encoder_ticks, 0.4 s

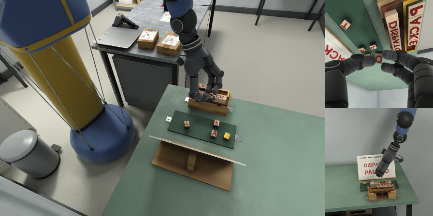R joints 111 5 -128 98 -54 -12 100, 857 73 125, 47 -2 -88, 14 99 5, 10, tips 0 -18 159, 15 15 161, -15 15 160. Torso joints 757. Base. Camera 989 -376 589, -40 51 -76, 82 57 -5
3307,2102,587,3163,1439,1908,3189,10,0,-18,159,15,15,161,-15,15,160,757,0,0,2048

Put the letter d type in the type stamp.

3351,2022,515,3133,1512,1968,2762,0,0,-10,155,15,9,157,-15,10,157,756,0,0,2048
